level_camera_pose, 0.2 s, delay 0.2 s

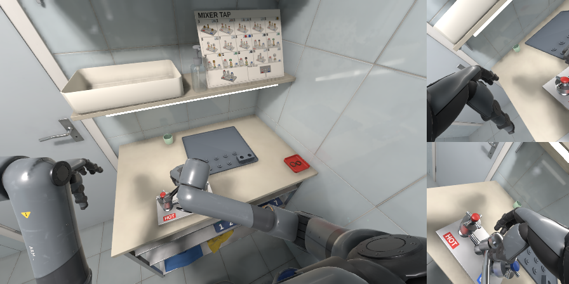R -123 543 325, 1 100 0, -60 1 80, 46, tips 17 16 123, 26 78 124, 6 78 124, -13 40 66. L -368 409 249, 0 100 0, 26 0 -96, 96, tips 17 13 122, 29 -106 123, 6 -107 125, -18 -107 121. Base. Camera 681, 0 68 73, 100 0 0
R469636331501600500440501580046t500500500i500500500m500500500r500500500 L408602312500600500526500404096t500500500i500500500m500500500r500500500 B500500500

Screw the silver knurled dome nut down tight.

R470636331500600500400500503046
